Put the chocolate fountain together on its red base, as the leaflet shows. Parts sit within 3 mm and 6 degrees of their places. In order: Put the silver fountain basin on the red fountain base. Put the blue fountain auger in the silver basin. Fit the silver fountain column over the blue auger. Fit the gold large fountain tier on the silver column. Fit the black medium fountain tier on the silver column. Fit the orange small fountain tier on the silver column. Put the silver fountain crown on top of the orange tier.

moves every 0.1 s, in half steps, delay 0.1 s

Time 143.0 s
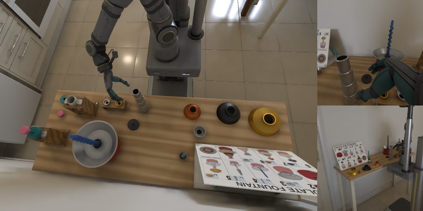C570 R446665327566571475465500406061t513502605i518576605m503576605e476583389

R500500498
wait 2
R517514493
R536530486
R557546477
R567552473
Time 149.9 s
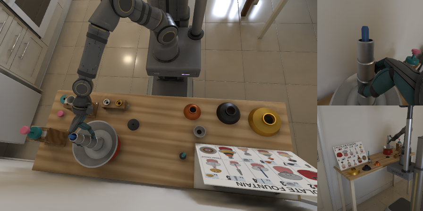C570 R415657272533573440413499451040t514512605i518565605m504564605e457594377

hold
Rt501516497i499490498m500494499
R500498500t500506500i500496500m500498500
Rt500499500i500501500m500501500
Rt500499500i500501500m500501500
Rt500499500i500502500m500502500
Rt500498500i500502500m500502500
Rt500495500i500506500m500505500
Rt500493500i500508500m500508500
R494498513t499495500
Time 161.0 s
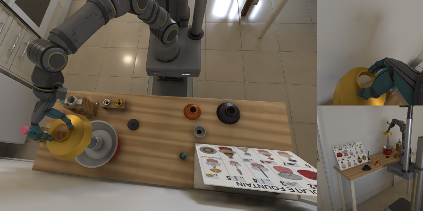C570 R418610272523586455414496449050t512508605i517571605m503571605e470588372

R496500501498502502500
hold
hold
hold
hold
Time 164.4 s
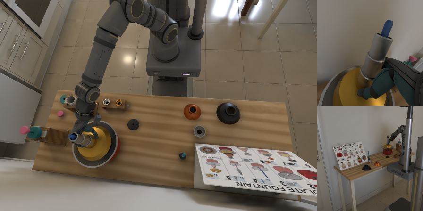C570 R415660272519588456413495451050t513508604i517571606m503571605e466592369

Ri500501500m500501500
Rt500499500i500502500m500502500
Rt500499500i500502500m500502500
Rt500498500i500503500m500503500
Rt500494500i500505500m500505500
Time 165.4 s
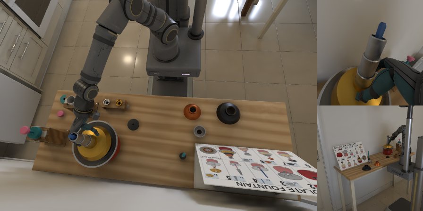C570 R414658275520588456413495451064t512500604i518577606m503577605e466591371

R495452574i500501500
R501470544e525482529
R502492512502498500500e524492496
Re523496480
Re521496479
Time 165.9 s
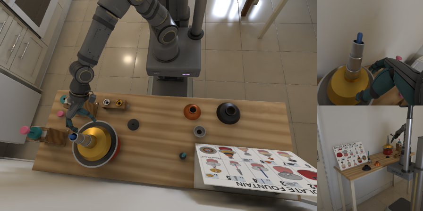C570 R413651286520588457414495449065t512500604i518578606m503577605e469586381

R500498500e521496480
Re521498480
R503498504t500502500i500499500m500498500e524498484
R524484527500496500500t501503500m500499500e536486513
R551470555500490500500t501509500i500496500m500497500
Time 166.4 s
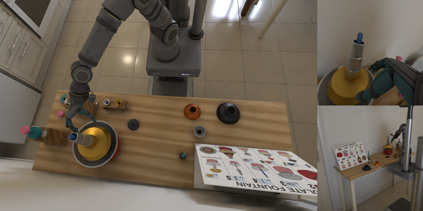C570 R413651287520588457414495449063t512501604i518577606m503577605e474586377

R584462568500484500500t500502500i500498500m500499500
R603470563502482500500t500506500i500496500m500497500
R617482549502480500500t500497500i500500499m500500501
R624492539502480500500i500501500m500501500
R626500531502478500500m500501500
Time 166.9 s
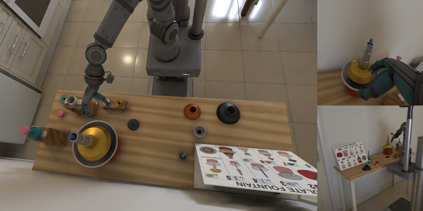C570 R430645299524588459420495441054t513507605i518573605m503574605e488580390

R629504522504478499500i500501500
R628508518504478499500
R630512514504476499500
R627516512502476500500
R627518508502474500500
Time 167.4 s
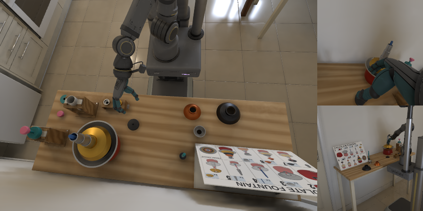C570 R462646305531589466432495427059t513503605i518575605m503575605e501581403

R627520507502476500500
R627520507502476500500
R626524505502476502500
R626526505502474502500
R626530503502474500500
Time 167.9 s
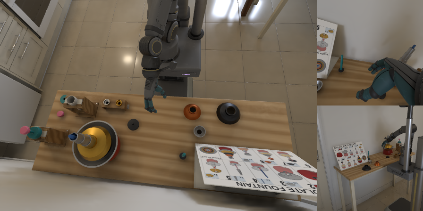C570 R490651307535590473446495416059t513503605i518575605m503575605e507583412

R624530501500476500500
R624532501500478500500
R624534501500478500500
R624538501502478500500
R622540501500478500500
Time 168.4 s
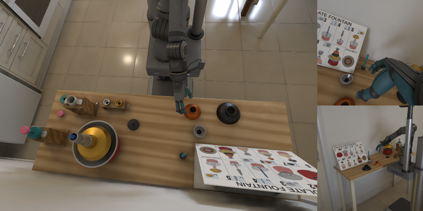C570 R518658308538590480462495408059t513503605i518575605m503575605e507584413

R620544502500480500500
R620546503500480500500
R618550504500482500500
R618552504500484500500
R612556505500488500500
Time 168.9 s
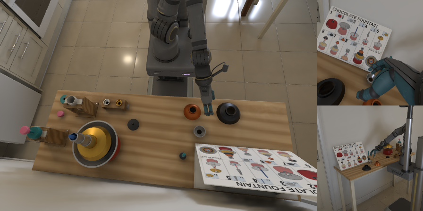C570 R545669309540591486476495403059t513503605i518575605m503575605e510582404

R606558506500490500500
R586554507
R564544506
R535526505
hold
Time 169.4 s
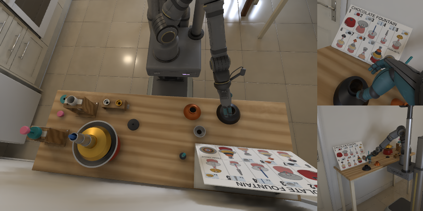C570 R564679311540591488481495402059t513503605i518575605m503575605e524587397

hold
hold
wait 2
R496500499
R494500499
hold
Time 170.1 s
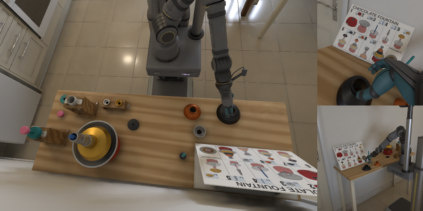C570 R566681311541591488482495402059t513503605i518575605m503575605e526588396

hold
hold
R506520497
R511540494
R515554494
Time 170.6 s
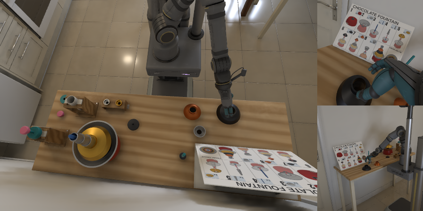C570 R566681311541591488482495402059t513503605i518575605m503575605e526588396

R514550496t500503500i500497500m500497500
R510536498t500508500i500491500m500492500
R504520497t500504500i500495500m500494500
R500508498t500506500i500496500m500498500
Rt500501500i500498500m500498500
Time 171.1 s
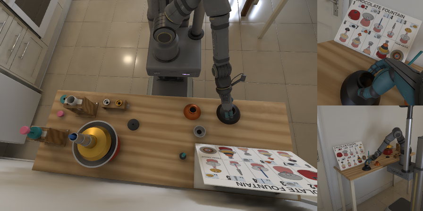C570 R569691310541591488482495402048t513508605i518569605m503569605e531592388

Rt500504500i500495500m500495500
Rt500499500i500495500
Rm500495500
R496496499t500507500m500499500
R487478496t500516498i500495499m500498499
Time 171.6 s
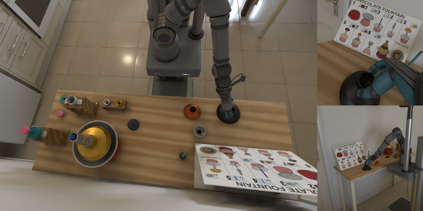C570 R569691310541591488482495402046t513507605i518565605m504567606e531592388

R475456494500502500500t501523496i499490498m500496498
R451432487500506500500t501520497i499488498m500495499
R428418483500510500500t502519497i499484498m500492499
R411412477502512500500
R403412477502514500500i500485497
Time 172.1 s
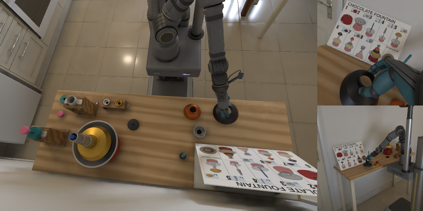C570 R560679308540591486478495403041t513512604i518566606m503566605e525588393

R399416475500516500500t502520496m500494498
R397418476500518500500
R397418474498518500500
R394418472500520500500e500506536
R392420472498520500500e500506526
